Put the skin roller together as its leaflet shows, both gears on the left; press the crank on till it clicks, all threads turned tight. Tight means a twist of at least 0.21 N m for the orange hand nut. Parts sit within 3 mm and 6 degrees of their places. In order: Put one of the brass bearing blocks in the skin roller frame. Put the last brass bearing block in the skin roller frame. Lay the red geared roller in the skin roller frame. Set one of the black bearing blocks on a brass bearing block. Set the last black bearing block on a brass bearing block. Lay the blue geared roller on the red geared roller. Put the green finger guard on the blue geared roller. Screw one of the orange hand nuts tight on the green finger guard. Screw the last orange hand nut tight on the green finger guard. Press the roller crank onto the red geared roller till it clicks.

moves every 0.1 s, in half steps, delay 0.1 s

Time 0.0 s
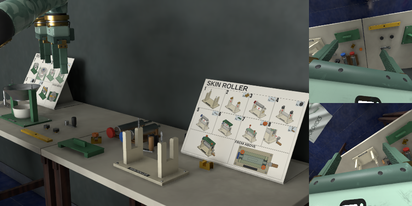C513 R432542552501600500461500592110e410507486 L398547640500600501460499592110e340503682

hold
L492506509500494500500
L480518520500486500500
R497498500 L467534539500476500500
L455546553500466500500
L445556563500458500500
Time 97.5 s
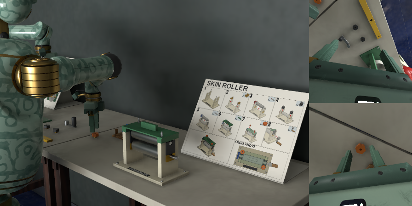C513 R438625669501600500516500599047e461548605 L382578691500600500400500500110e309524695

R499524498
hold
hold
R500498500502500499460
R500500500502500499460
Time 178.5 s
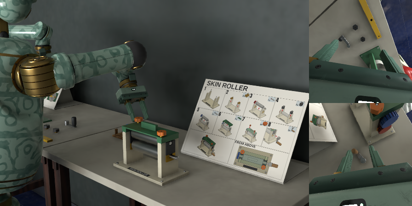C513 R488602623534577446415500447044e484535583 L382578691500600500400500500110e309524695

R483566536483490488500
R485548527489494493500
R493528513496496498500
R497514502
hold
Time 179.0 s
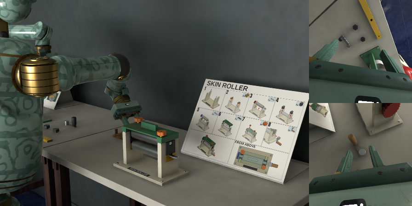C513 R485614631543567439418501443044e469547600 L382578691500600500400500500110e309524695

hold
hold
hold
R503520495500502500500
R507540489
R507548487500502500500
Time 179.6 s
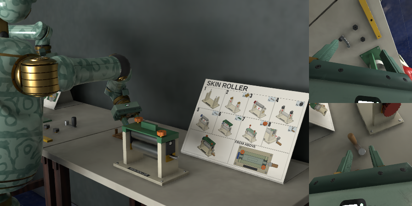C513 R485616630543567439418500443044e469548600 L382578691500600500400500500110e309524695

R509546488502502499500
R507540489
R505534491
R502520493
hold
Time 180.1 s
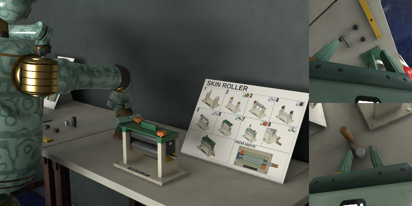C513 R488628627542567439417501444044e469557598 L382578691500600500400500500110e309524695

R499500498500500500500
hold
R500500500500500500460
R500498500500500500460
R499498498500500500470
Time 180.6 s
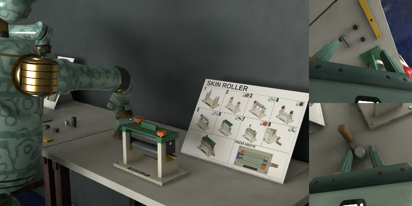C513 R488629627542567439417501444030e469558598 L382578691500600500400500500110e309524695

hold
R500498500
hold
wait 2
R499476498
R502448496
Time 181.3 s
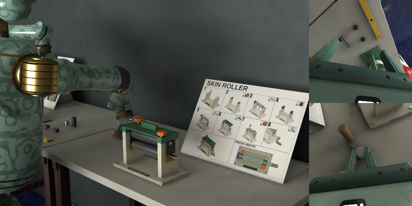C513 R488629627542567439417501444023e469558598 L382578691500600500400500500110e309524695

R509422488
R517406479
R527400463505502509500
R536406446510506520500
R548418432518508529500
